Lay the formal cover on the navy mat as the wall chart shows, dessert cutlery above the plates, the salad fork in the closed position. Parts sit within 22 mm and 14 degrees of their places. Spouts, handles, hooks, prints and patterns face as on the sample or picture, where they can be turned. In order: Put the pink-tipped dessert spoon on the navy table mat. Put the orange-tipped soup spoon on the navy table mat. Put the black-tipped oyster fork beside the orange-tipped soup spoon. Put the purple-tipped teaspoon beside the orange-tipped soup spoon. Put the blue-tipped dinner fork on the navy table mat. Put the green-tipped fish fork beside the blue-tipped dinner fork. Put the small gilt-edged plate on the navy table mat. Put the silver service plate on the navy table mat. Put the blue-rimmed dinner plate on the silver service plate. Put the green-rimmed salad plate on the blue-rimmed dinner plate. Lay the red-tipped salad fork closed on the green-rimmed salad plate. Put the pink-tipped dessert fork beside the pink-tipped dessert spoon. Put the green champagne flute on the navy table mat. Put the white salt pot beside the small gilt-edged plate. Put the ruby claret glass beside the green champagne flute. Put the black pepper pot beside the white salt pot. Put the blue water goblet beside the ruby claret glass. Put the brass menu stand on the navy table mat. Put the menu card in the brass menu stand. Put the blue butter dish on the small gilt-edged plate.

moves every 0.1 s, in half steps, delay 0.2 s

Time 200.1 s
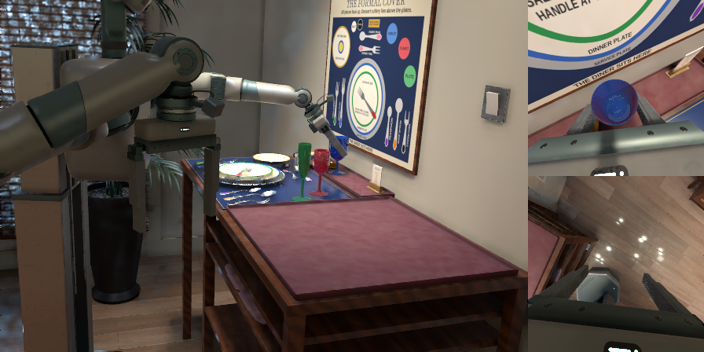C515 R467583470500600500426500433128e397553439 L581614766564577498496500400072e453556763

L498486499e504488500
L495474498
L482458487500502500500
L465450471500506500500
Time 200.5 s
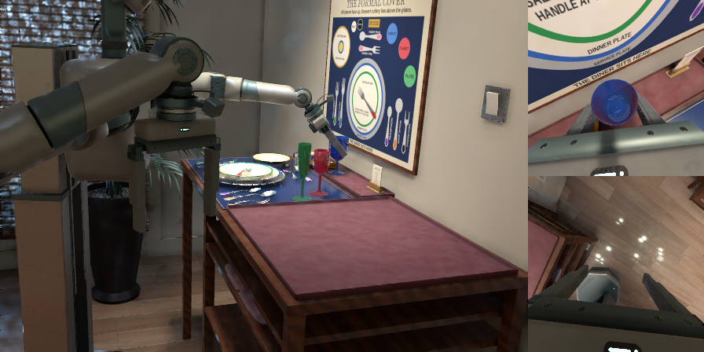C515 R467583470500600500426500433128e397553440 L581614766564577498496500400072e453555763

L449446439500516500500
L442448410498526499500
L442456381500536500500
L444468362500544500500
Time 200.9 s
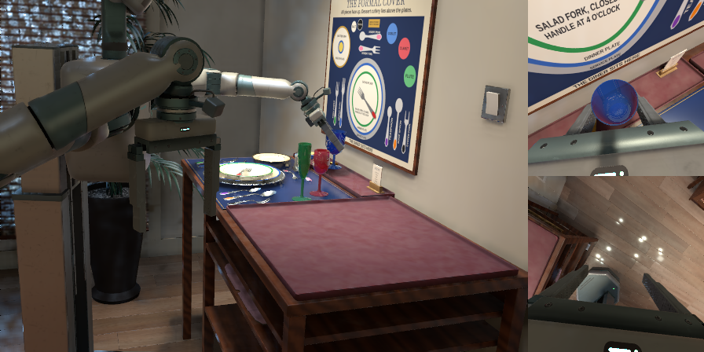C515 R467583470500600500426500433128e397553439 L575606759564577494490500400072e447552766

L450480350500548500500
L453490347499548502500e495496502
L458506351497546501500e505500498
L461518364497542501500e511504496
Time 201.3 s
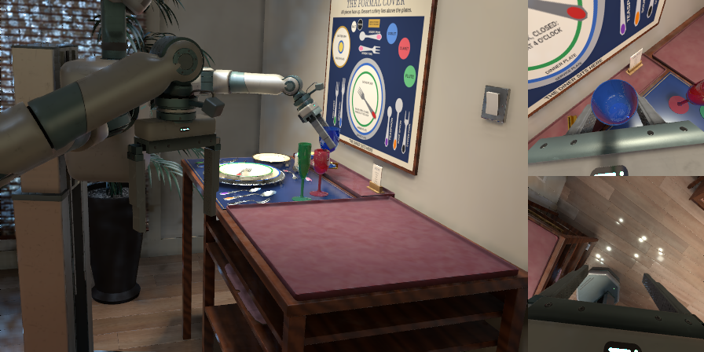C515 R467583470500600500426500433128e397553439 L567602737561577479467501406072e443551767

L468538391498534499500e513512495
L477550421500524500500
L484552453
L491546476
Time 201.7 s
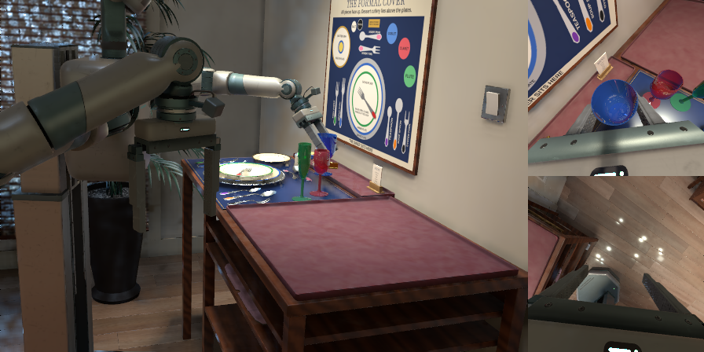C515 R467583470500600500426500433128e397553439 L563606720556577468450500413072e443551767

L496534489
L497524497
hold
hold
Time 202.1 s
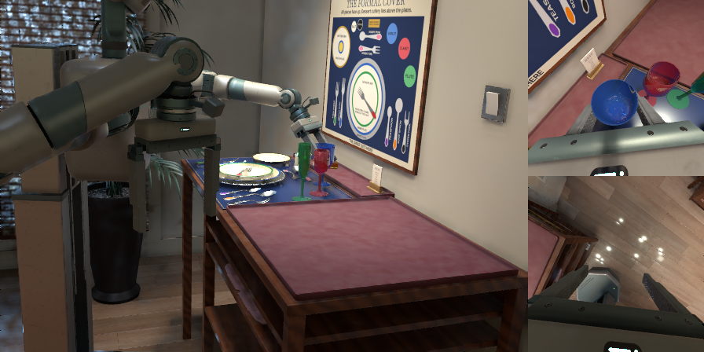C515 R467583470500600500426500433128e397553439 L561614715554577466447500415072e445554766

hold
hold
L498498499500500500518
hold
hold
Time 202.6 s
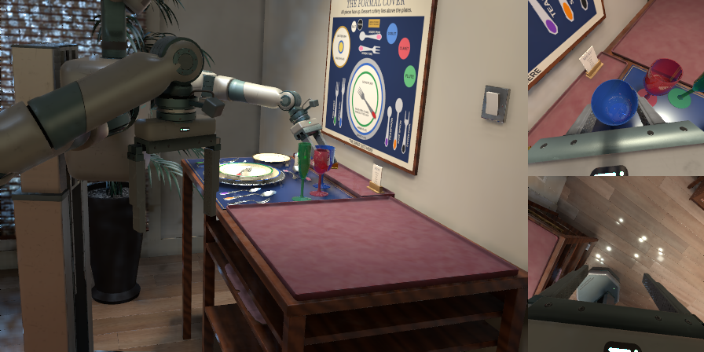C515 R467583470500600500426500433128e397553439 L561615715554577466447500415072e445554766

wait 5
L497496501
L492486503
L485470509
L473440516
